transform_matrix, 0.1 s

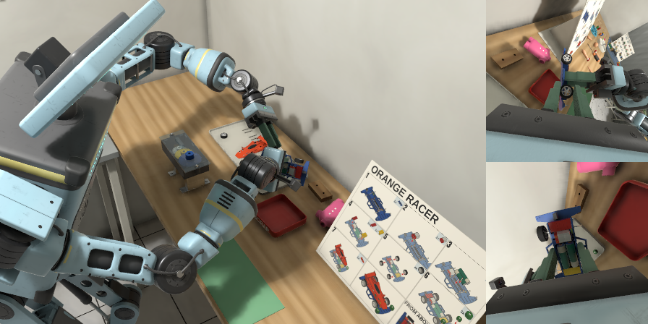R 592 195 162, 35 75 -56, -22 -52 -83, 39. L 571 251 205, 41 -74 -53, -49 -67 56, 24. Base. Camera 517 -883 1039, -3 78 -62, 100 2 -2
right matrix: 0.908 -0.222 0.355 0.592 -0.418 -0.518 0.746 0.195 0.018 -0.826 -0.563 0.162; gripper: 0.039
left matrix: 0.771 -0.486 0.412 0.571 -0.025 -0.669 -0.743 0.251 0.637 0.562 -0.528 0.205; gripper: 0.024
base: 0.000 0.000 0.000

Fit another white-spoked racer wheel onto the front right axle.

right matrix: 0.908 -0.222 0.355 0.593 -0.418 -0.517 0.747 0.195 0.018 -0.827 -0.562 0.162; gripper: 0.029
left matrix: 0.771 -0.486 0.412 0.569 -0.025 -0.669 -0.743 0.248 0.637 0.562 -0.528 0.200; gripper: 0.015
